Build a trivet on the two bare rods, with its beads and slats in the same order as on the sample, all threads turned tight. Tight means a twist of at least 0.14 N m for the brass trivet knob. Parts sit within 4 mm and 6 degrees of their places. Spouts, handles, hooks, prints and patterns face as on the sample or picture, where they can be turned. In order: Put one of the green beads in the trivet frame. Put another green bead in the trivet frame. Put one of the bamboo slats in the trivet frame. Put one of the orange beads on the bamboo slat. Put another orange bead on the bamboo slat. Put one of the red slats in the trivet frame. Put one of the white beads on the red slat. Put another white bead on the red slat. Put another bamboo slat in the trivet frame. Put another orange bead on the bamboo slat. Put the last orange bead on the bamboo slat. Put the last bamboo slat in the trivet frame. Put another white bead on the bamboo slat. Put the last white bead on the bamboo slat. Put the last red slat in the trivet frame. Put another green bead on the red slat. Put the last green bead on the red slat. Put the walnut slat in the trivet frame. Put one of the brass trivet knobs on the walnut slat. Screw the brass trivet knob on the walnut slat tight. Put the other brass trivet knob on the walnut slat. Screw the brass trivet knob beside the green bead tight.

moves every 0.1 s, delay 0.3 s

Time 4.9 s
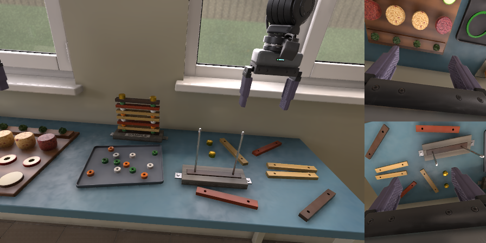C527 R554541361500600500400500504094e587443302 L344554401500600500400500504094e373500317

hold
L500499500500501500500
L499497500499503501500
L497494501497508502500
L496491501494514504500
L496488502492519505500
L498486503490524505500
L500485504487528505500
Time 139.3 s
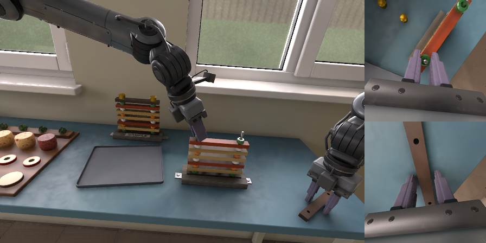C527 R602606342500600500554500416036e658481341 L518568365540590517539500408019e413487357

hold
hold
hold
hold
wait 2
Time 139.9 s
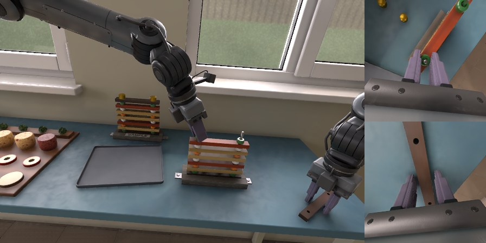C527 R602606342500600500554500416032e657481341 L518568365540590517539500408020e414487357

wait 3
R497489501 L496492500
R493477502500502500500 L492484500499498500500
R483468505500505500500 L487484500497492501500
R474463508499508500500e494492515 L483489500495486502500
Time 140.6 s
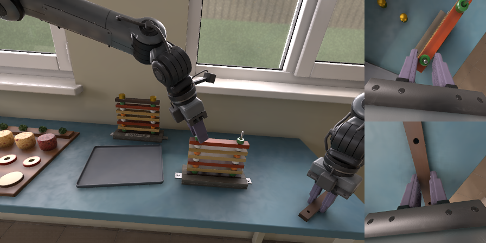C527 R602606342500600500554500416021e657481341 L518568365540590517539500408030e414487357

R467462509499510500500 L481493500495483503500
R465464510499510499500 L480494501495483503500
R464465509499510499500 L481495500494483502500
R464466510499510500500 L480495500494483502500
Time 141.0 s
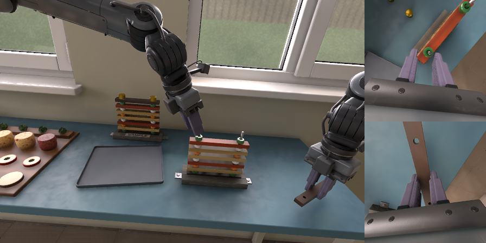C527 R597595343500600500550500413021e658477343 L513563365538591518547498412030e411483357

R464466510499510500500 L480496500494483503500
R464465510499510499500e460489540 L480496500495483503500
R462467510499510499500e452475547 L480496500495483503500
R461470511499510500500e448464545 L480497500494483503500
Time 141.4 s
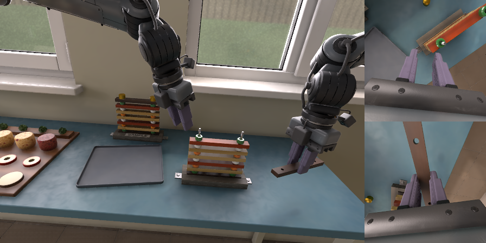C527 R580577349500600499534499406021e649478355 L504560366529594519570493429030e409480356

R459475511499511500500e445461539 L481497500494482502500
R456480512499511499500e445471529 L481496500495482502500
R452487512499510500500e449485518 L479496499494483503500
R452494512499510500500e450484514 L479497499494483503500
